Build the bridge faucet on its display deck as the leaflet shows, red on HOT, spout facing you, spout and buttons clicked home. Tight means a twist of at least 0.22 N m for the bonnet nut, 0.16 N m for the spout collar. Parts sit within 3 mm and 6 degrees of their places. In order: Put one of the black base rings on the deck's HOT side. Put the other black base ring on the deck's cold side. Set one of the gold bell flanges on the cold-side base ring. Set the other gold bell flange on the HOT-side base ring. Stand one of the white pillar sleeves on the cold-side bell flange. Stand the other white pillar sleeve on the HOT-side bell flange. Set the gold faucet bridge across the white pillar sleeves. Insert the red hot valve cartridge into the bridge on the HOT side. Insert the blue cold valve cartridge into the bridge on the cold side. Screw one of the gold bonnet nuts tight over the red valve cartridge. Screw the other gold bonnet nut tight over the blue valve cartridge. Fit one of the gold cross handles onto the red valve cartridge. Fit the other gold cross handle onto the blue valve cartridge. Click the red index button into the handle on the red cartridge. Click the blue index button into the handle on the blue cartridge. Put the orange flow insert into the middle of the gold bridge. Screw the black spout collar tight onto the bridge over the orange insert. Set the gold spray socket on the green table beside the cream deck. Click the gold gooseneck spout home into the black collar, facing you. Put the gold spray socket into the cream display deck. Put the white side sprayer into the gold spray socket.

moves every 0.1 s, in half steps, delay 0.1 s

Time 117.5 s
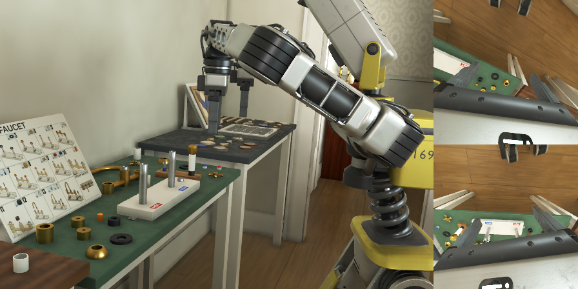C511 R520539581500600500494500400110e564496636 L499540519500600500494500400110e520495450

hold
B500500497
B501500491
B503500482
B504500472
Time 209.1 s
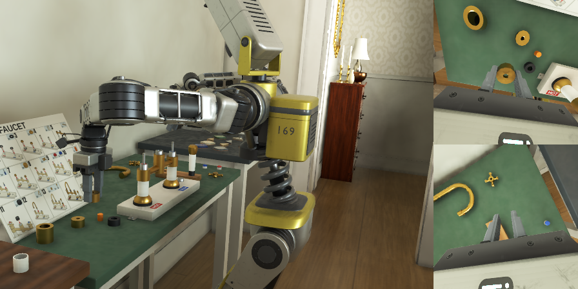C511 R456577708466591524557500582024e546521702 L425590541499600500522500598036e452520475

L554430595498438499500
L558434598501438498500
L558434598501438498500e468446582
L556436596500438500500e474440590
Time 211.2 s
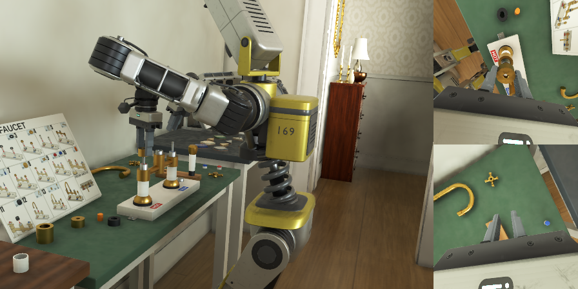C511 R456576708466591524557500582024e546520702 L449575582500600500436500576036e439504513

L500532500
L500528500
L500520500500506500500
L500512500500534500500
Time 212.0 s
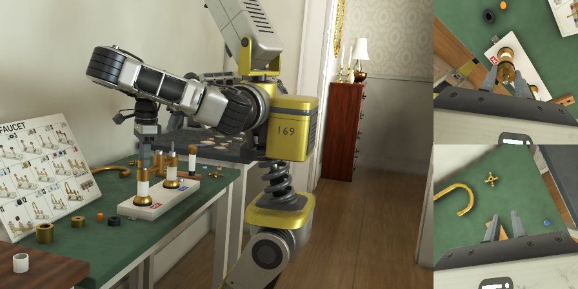C511 R456576708466591524557500582024e546520702 L449582582500600500483500599036e437509513

L497504500500618500500
L497504500500618500500
L497504500500618500500e497510500
L497504500500618500500
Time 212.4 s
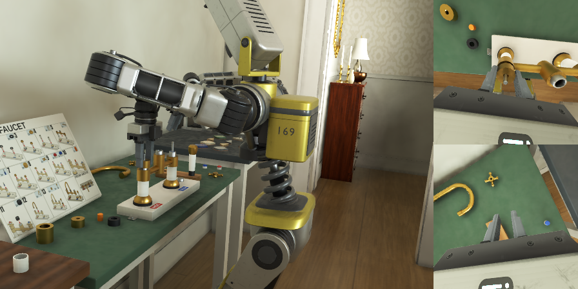C511 R456576708466591524557500582024e546520702 L449582582500600500564500577036e436512513

L497504500500618500500
L497504503500618500500
L497504503500618500500e499508502
L497504503500618500500
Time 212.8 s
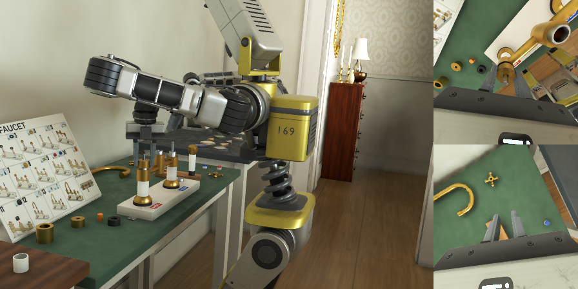C511 R456576708466591524557500582024e546520702 L449582582500600500600500500036e436514512

L497502503500618500500
L500502503500618500500
L500502503500618500500
L500502503500618500500e499504502
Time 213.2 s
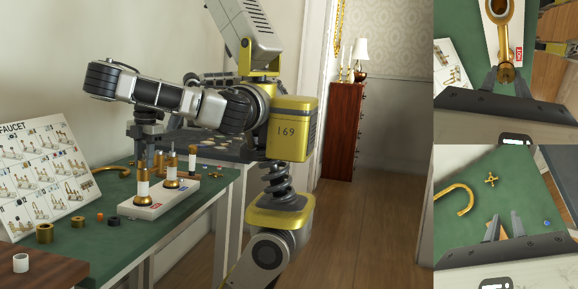C511 R456576708466591524557500582024e546520702 L448582582500600500565500424036e435517512

L500502503500618500500
L500502503500618500500
L500502503500618500500
L502502501500618500500e499506502
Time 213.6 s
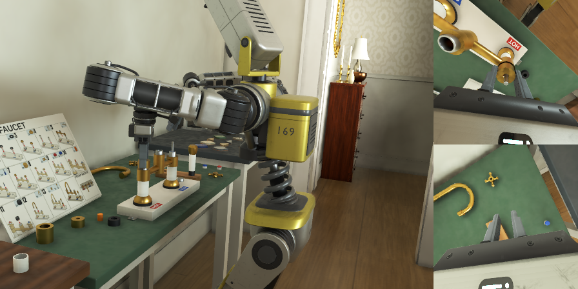C511 R456576708466591524557500582024e546520702 L448583582500600500484500401036e435518512

L502502501500618500500
L502502501500618500500
L502502501500614500500
L502502501500602500500e499506502
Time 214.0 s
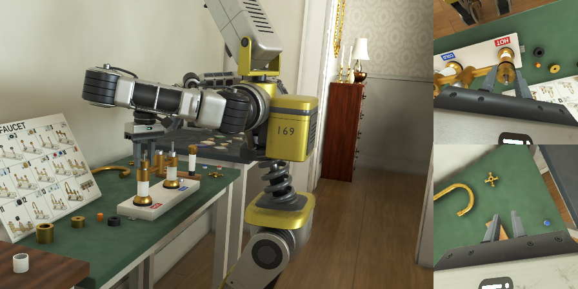C511 R456576708466591524557500582024e546520702 L448583582500600500414500449036e434520512

L500502500500584500500
L500502500500550500500
hold
hold
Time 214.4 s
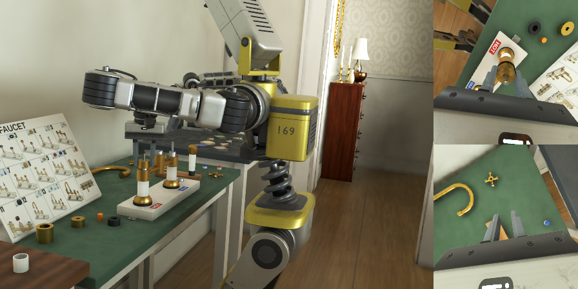C511 R456576708466591524557500582024e546520702 L449583582500600500400500497036e434521512

hold
L500502500500500500513
hold
hold
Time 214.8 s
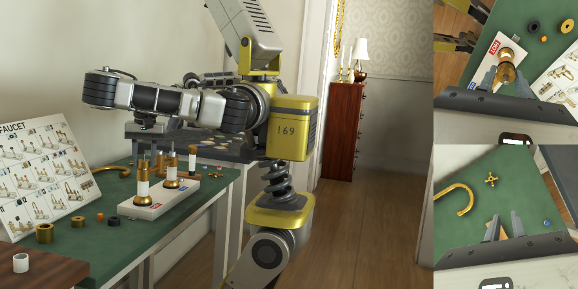C511 R456576708466591524557500582024e546520702 L449583582500600500400500497049e434521512

hold
L500498500500480500500
L500498500500448500500
L498498499500420500500e503488503
